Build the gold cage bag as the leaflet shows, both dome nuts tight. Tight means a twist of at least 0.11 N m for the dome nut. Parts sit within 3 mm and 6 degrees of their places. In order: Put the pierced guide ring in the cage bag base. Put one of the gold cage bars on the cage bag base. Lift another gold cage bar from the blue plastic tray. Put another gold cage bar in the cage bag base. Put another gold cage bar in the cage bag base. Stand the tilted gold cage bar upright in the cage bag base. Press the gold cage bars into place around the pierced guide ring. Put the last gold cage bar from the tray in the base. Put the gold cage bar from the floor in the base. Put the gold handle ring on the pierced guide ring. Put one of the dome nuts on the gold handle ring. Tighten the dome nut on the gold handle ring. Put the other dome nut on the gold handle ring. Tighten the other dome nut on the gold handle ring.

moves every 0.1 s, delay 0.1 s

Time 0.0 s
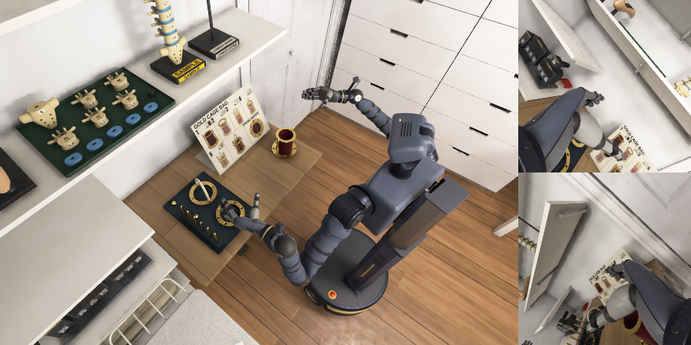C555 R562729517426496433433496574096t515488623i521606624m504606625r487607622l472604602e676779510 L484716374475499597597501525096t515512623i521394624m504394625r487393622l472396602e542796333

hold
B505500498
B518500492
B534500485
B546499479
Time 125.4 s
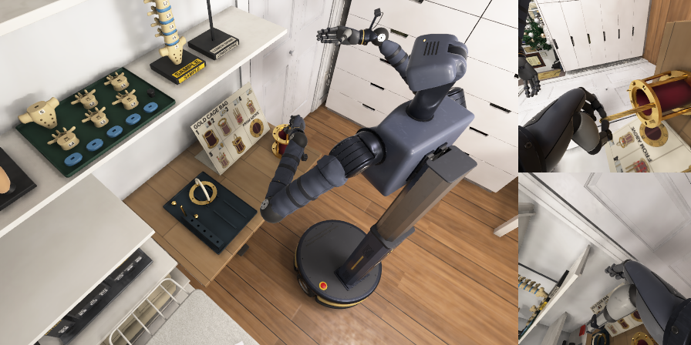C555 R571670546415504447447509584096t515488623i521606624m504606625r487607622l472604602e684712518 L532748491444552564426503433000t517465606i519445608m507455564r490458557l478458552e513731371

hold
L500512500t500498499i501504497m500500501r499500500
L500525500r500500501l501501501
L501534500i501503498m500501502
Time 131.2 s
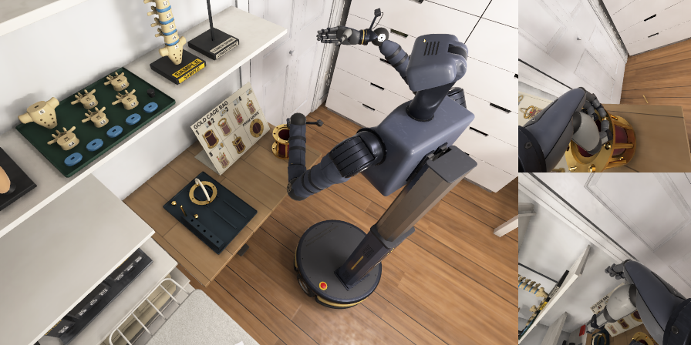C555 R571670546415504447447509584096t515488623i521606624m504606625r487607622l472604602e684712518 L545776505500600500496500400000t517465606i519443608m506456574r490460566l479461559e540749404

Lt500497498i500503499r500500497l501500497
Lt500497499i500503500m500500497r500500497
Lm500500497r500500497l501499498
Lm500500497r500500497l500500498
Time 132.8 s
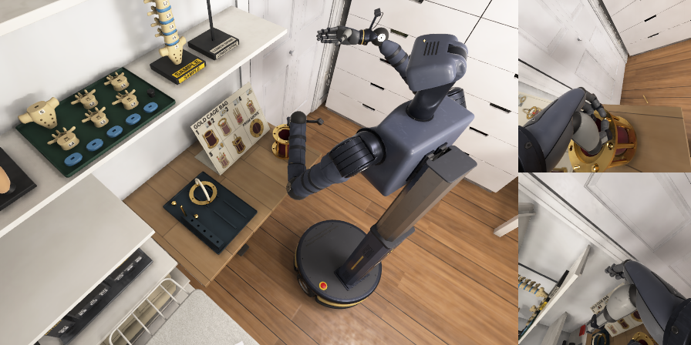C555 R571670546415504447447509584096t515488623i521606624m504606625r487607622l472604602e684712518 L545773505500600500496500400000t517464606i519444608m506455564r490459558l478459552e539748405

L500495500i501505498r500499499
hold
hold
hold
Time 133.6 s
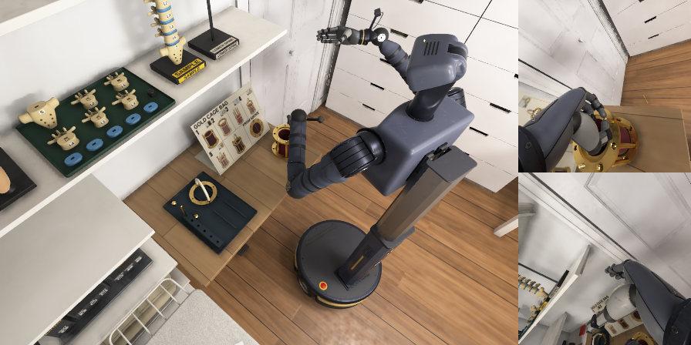C555 R571670546415504447447509584096t515488623i521606624m504606625r487607622l472604602e684712518 L545770505500600500496500400000t517464606i519444608m506455564r490458557l478459552e539748406

Lt500498499i500502499
Lt500501500i500501500
Lt500502500i500498500
Lt500503501i500497500
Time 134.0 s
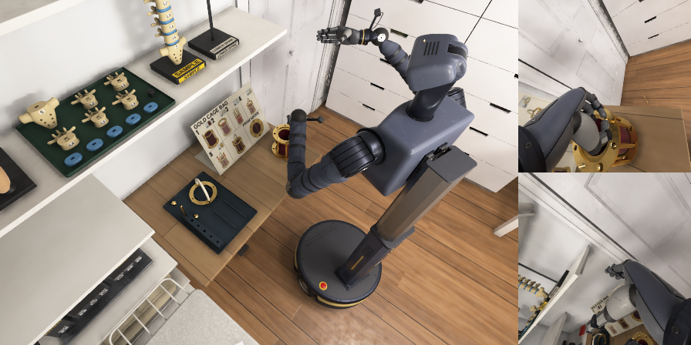C555 R571670546415504447447509584096t515488623i521606624m504606625r487607622l472604602e684712518 L545770505500600500496500400000t517465606i519445608m506455564r490458557l478459552e539748406

Lt500505501i499492500m500502503r500500502l500500502
Lt500503500m500500506r501503504l500500503
Lm500500506r500502506l500501503
Lm500500506r500500504
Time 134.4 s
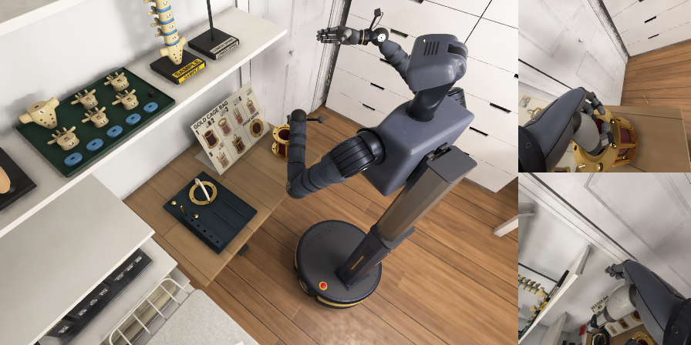C555 R571670546415504447447509584096t515488623i521606624m504606625r487607622l472604602e684712518 L545770505500600500496500400007t517469607i518437608m506456568r490460560l478459555e539748406

L499498499500502500500m500500502r500499503l500500502
L497494497500506500500m500500502r500500502l500500502
L494494493501513500500m500500502r500500502
L490497489501522500500m500500502r500500502l500500502
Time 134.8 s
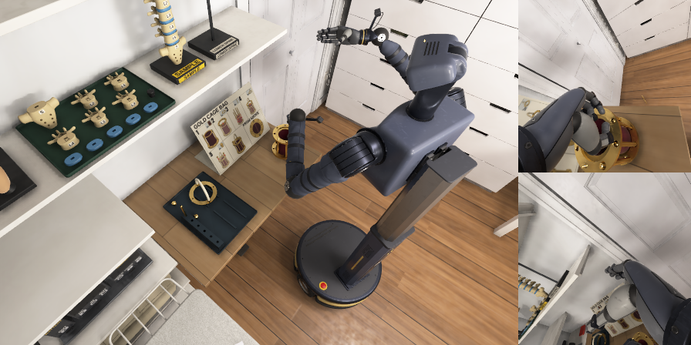C555 R571670546415504447447509584096t515488623i521606624m504606625r487607622l472604602e684712518 L545769504500600500490500401008t517469606i518436608m506456572r490460564l478460557e537747405

L487500487500528499500m500500502
L485501486500529499500l501500501
L485502486500529500500l501501501
L486502486500530500500
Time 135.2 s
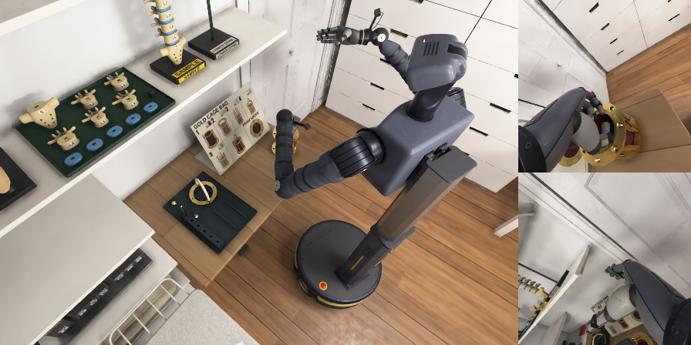C555 R571670546415504447447509584096t515488623i521606624m504606625r487607622l472604602e684712518 L539769498500600501452500412008t517469606i518436608m506457574r490459566l478460559e526742402

L487501487500530499500
L487501487500529499500
L489501488500525500500
L491501490500519500500
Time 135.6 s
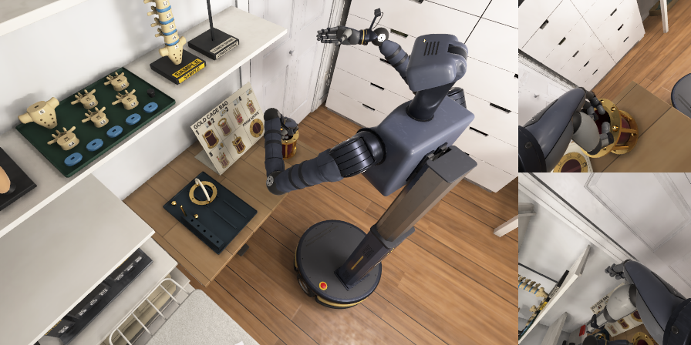C555 R571670546415504447447509584096t515488623i521606624m504606625r487607622l472604602e684712518 L534769492501600501420501440008t517469606i518436608m506456574r490459566l479461559e518736403

L495501494499512500500
L498500498
L500500500500501500500
L500500500
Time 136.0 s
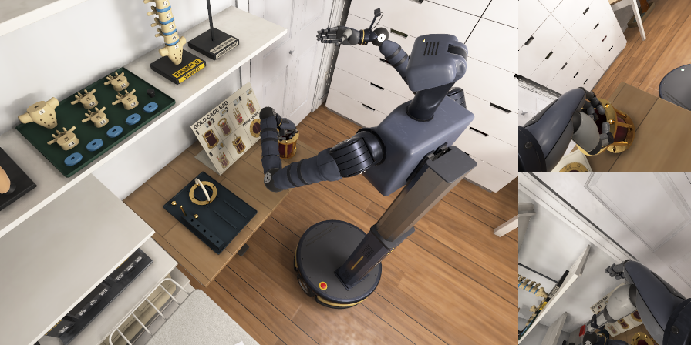C555 R571670546415504447447509584096t515488623i521606624m504606625r487607622l472604602e684712518 L532770490500600500412500453008t517469606i518436608m506456574r490459566l479461559e516734405

hold
L500503500
L500509500
L500513499
L500512500500501501500
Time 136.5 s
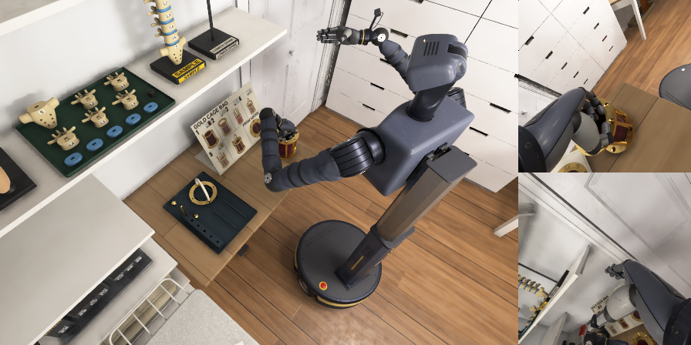C555 R571670546415504447447509584096t515488623i521606624m504606625r487607622l472604602e684712518 L532771490501600500412501453008t517469606i518436608m506456574r490459566l479461559e516734405

L500509500
L500506500500500500500
L500504500
L500502500
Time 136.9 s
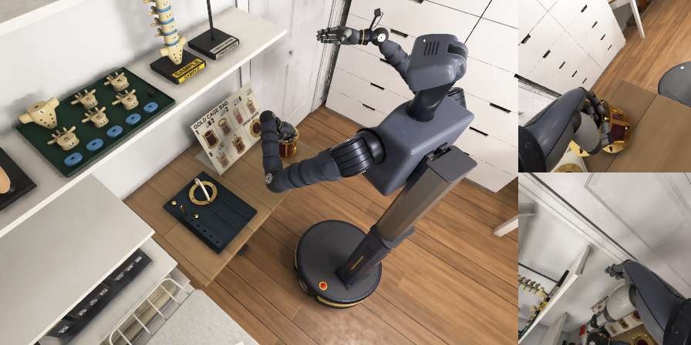C555 R571670546415504447447509584096t515488623i521606624m504606625r487607622l472604602e684712518 L532776490500600500412500453008t517469606i518436608m506456574r490459566l479461559e517735405

hold
hold
Lt500495500i500505500
hold
hold
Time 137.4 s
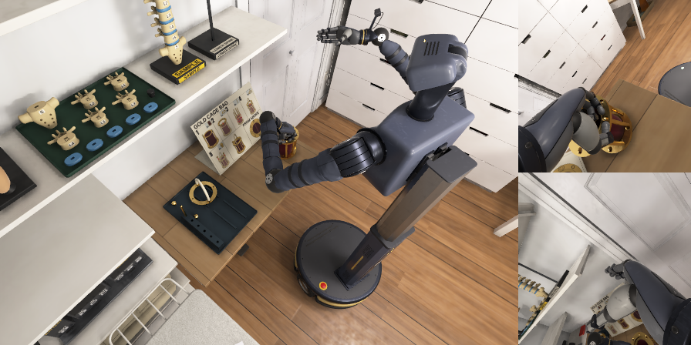C555 R571670546415504447447508584096t515488623i521606624m504606625r487607622l472604602e684712518 L532776490500600500412500453004t517467606i518439608m506456574r490459566l479461559e517735405

Li500505500
hold
Lt500499500i500505500
Lt500498500i500505500
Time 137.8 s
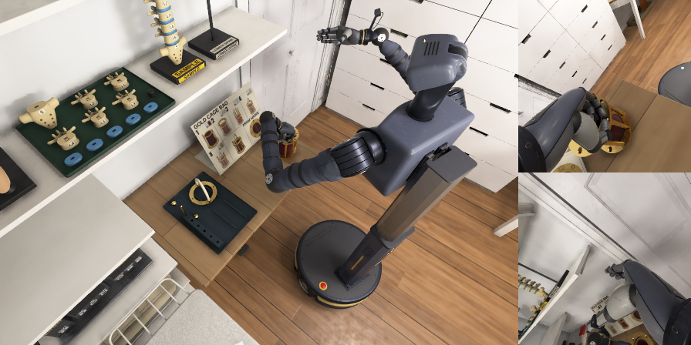C555 R571670546415504447447509584096t515488623i521606624m504606625r487607622l472604602e684712518 L532776490500600500412500453000t517464606i519444608m506456574r490459566l479461559e517735405

Lt500497500
Li500503500
Lt500496500
Lt500496500
Lt500500499
Lt501497498i501504499m500500498r500500498l500500499
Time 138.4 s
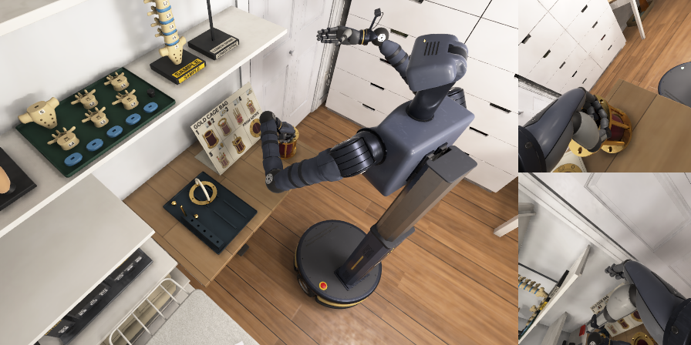C555 R571670546415504447447508584096t515488623i521606624m504606625r487607622l472604602e684712518 L532776490500600500412500453000t517460607i519448608m506456574r490459566l479461559e517735405

Li501505498m500500497r500500497l500500497
Lt501496498i501504498m500500497l501500497
Lm500500497r500500497
Lm500500497r500500497l501499498
Lm500500497l500500498
